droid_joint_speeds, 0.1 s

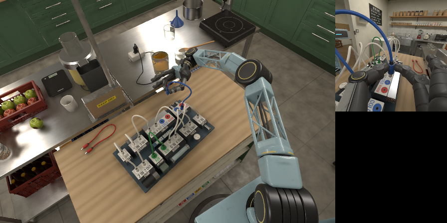R joints 35 82 47 54 22 107 -31, 779 2 226, -47 88 -6, 88 47 1, 9, tips 0 -16 175, 30 97 176, 0 16 177, -30 95 176. Torso joints 617. Base. Camera 121 306 1087, 51 -22 -83, -48 -87 -7

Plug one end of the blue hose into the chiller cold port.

[0.00, -0.09, 0.02, 0.45, 0.03, -0.38, -0.09, 1.00, 0.000, 0.000, 0.000, 0.000, 0.000, 0.000, 0.000, 0.000, 0.000, 0.000, 0.000, 0.000, -0.001, 0.000, 0.000, 0.00]
